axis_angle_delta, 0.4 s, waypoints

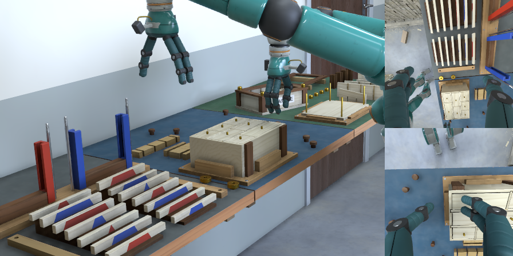R 450 -63 155, 0 0 -100, 23 97 0, 51, tips 0 -37 146, 12 32 147, -12 30 147. L 621 364 327, 0 0 -100, 91 -41 0, 126, tips 0 75 145, 12 -74 147, -12 -74 147. Base. Camera 24 1688 598, 36 -89 -27, -93 -36 -5

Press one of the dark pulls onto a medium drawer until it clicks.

right position: -6.0 -8.3 -3.6; rotation: -0.32 -0.19 0.93 1.1; gripper: 4.4; thumb: 0.0 0.7 0.0; index: 0.0 -0.2 0.0; middle: 0.0 -0.1 0.0
left position: 0.0 0.0 0.1; rotation: 0.28 -0.96 0.06 0.1
base: 0.0 0.0 0.0
